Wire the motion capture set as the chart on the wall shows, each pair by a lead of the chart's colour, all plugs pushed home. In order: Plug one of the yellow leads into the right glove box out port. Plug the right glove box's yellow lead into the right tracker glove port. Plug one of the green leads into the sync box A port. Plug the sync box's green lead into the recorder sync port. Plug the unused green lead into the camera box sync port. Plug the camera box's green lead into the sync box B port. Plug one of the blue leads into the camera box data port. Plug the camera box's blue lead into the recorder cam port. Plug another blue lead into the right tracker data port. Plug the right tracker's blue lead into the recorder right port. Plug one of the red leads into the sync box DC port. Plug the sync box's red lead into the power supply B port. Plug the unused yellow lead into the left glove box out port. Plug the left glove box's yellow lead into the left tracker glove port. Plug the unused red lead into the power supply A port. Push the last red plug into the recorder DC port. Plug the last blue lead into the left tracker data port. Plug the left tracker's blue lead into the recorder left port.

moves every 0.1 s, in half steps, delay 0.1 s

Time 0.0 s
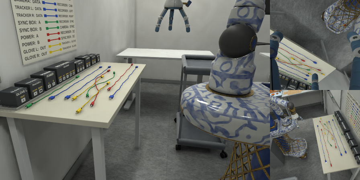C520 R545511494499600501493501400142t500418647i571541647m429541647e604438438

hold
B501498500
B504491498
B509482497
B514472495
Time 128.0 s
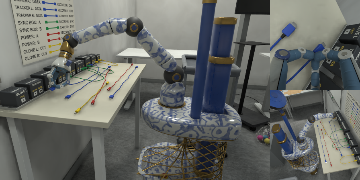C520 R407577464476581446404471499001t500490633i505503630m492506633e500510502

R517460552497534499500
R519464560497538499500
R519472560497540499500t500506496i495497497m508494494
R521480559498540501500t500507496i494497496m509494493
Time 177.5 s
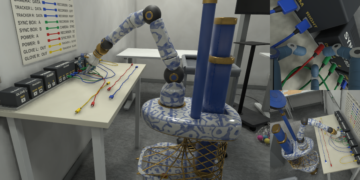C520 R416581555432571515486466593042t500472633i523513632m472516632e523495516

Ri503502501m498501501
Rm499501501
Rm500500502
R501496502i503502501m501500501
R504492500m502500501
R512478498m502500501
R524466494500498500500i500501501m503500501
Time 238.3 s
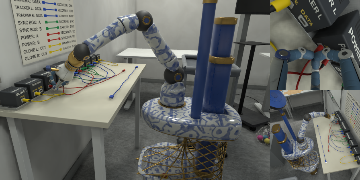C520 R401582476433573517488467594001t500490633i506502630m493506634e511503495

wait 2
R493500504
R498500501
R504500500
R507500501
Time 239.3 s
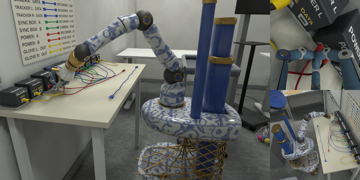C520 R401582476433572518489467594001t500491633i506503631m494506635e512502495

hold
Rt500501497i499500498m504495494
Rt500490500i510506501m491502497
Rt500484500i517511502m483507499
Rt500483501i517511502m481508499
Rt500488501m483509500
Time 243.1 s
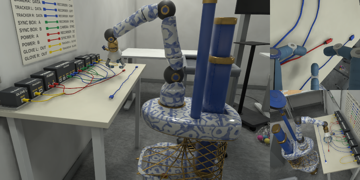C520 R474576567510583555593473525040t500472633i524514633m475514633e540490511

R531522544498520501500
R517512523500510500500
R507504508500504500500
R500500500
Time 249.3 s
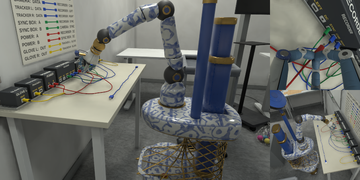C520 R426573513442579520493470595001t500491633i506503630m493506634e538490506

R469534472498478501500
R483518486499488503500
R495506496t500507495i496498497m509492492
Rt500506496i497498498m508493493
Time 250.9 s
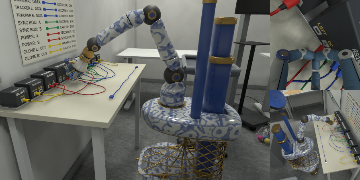C520 R410582511438578513482470594001t500491633i506503630m493506634e522496506

R493502504
R493502504
R492500502501500506500t500507496i496498498m509493493
R491500500501500511500t500508495i495498497m510492492
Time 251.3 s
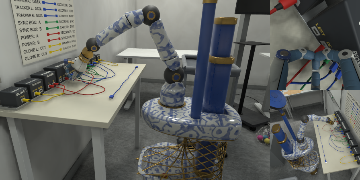C520 R408582511438577513482470594001t500491633i506503630m493506634e520496506

R489500501501500511500i494497496m511492491
R488500502501500511500
R486498503
R483500502500500504500
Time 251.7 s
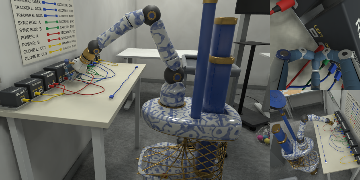C520 R407582511432572514484468593001t500491633i506503630m492506634e521496504

R484500504
R484500504501500502500
hold
hold
R492502502
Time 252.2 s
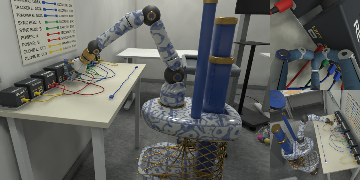C520 R407581511432572514485467593001t500490633i505503630m492506634e520496503

R496502500
R502502499
R506502499
R506500499
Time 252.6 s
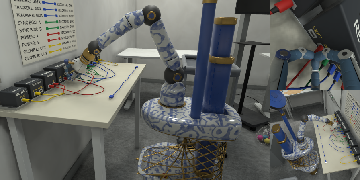C520 R407582511432572514485467593001t500491633i505503630m492506634e521496503

R504500500i495497497m510492492
Rt500508494i494497495m511491490
hold
Rm511491490
Rt500504496i498499498m506494493
Rt500496498i505503500m497499496
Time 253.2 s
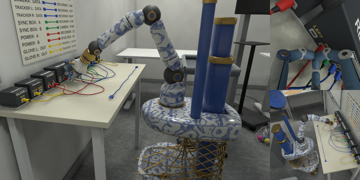C520 R407582511432571514485467593001t500491633i506503631m493507634e521496503

Rt500490499i510506502m491502498
Rt500489500i510506502m490503499
Rm490504501
Rt500497500m493504501
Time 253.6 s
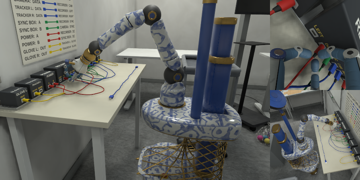C520 R408582511432572514485467593018t500482633i514508632m486508632e522496503

Rm494503501
Rm496502501
R503496501
R507492501
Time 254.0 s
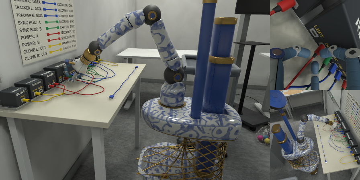C520 R408582511432572514485467593024t500480632i516509632m481511632e522496502

R515478499m499500501
R525464495500498500500m500500501
R541458491499486498500m502499500
R551462486499474498500m503499499
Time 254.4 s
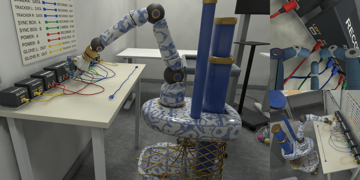C520 R413575510431572511481467593024t500480632i516510632m481511633e529493505

R556474478501466497500
R555486467500460496500
R555494463500458496500
R553496464500458496500m501500500
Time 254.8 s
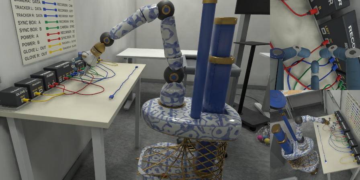C520 R425571504432573494458467585023t500480632i516510632m483510632e541490510

R552498462500458496500
R551498460500458496500
R551498460500458496500
R551498463500458496500
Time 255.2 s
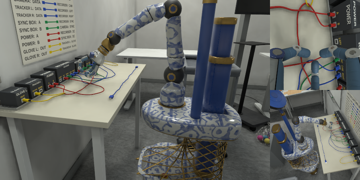C520 R436571496438574476435468569022t500480632i516510632m484510632e549489508

R551500463500458496500
R551500463501460497500
R551502463501460497500
R552502462503458496500
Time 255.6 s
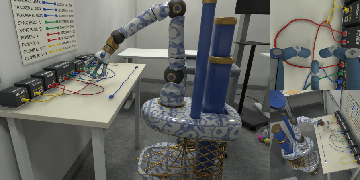C520 R445571489446576463420468550022t500480632i516510632m484510632e552489506

R552504462502458495500e508500489
R552504462502458495500
R551504465503460496500
R551506463503460496500
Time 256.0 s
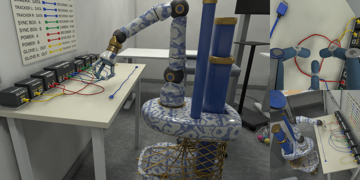C520 R456571481461577450408469524022t500480632i516510632m484510632e555489504

R551508463503458496500
R551510465503458496500
R551516465502460499500
R550520466502462499500
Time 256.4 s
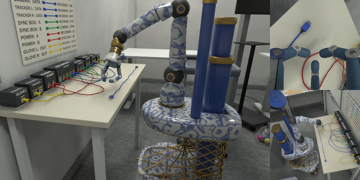C520 R468573474477579443405470497022t500480632i516510632m484510632e556489504

R540522473502470499500
R527518483501478497500
R516510491501488497500
hold
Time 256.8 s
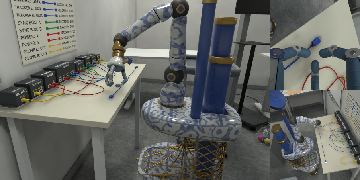C520 R476577468489580441407470478022t500480632i516510632m484510632e555489504

R502500499
R500500500500500500500
R499502498
R496510489
R494520476
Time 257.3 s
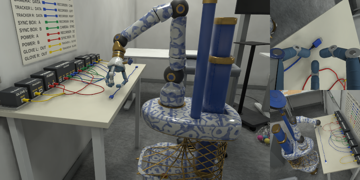C520 R476578468489580441407470477022t500480632i516510632m484510632e555489504

R493528470502502499500
R494532469
R496530480
R499524489
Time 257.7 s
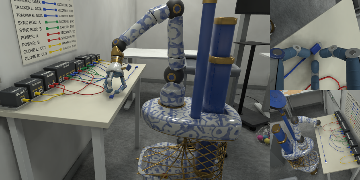C520 R474584462490581442407472477022t500480632i516510632m484510632e550489506

R498514496
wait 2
Rt500502500i498499500m502498500
R500502500t500504500i496498500m503497500
R500504500m504497500
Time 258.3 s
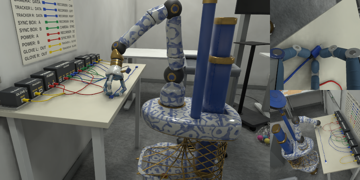C520 R474586461489581442407471478022t500481632i516509632m484510632e547489507

R500504500t500504500i496498500m504497500
R500504500t500504500i496497500m503497500
R500506500t500504501m503497501
Ri496497500m503497500
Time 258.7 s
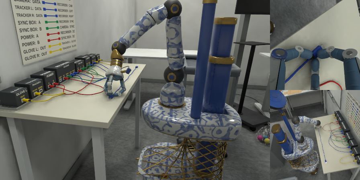C520 R474587461489581442407471478011t500486632i512507632m489507632e547489507

Rt500504501i496498500m503497501
Rt500504500i496498500m504497500
Rt500501499i498499499m501498499
R499496498t500503497i495497496m504497496
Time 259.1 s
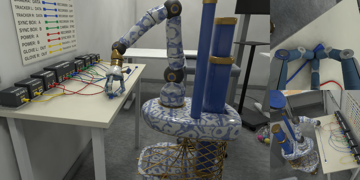C520 R474587461489581442407471478005t500489633i509505633m492506634e547489507

R499488498t500505495i491495493m507495493
R500480500i493496495
R501474502t500504497i497499498m505496495
R498468501
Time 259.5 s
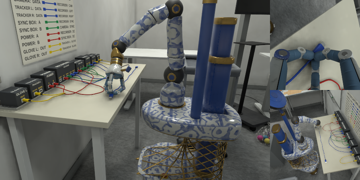C520 R474583461489581442407471478001t500490632i506503630m492506632e550489506

R500464500i498499499
R500476500m506495495
Ri497498498
hold
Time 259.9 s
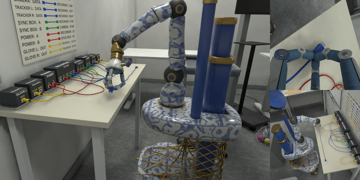C520 R474579461489581442407471478002t500490632i506503630m492506632e553489505

hold
R490490499500508500500
R477480496500518500500
R466472496500528500500
